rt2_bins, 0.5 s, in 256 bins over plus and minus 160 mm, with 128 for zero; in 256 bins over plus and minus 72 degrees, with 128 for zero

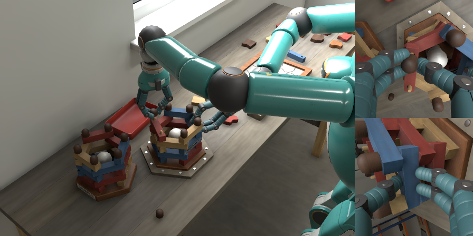R 485 178 100, 56 66 -49, -31 -38 -87, 15, tips 0 -22 146, 12 10 144, -12 10 144. L 589 252 164, 1 1 -100, -63 -77 -1, 7, tips 0 10 144, 12 -14 146, -12 -14 146. Base. Camera 81 1032 924, 37 -67 -65, -88 -48 0

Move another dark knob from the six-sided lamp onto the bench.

0 128 128 128 128 128 128 255 128 128 128 128 128 128 128 128 128 95 182 130 128 128 128 255 128 136 133 128 123 132 128 122 131 128 128 128
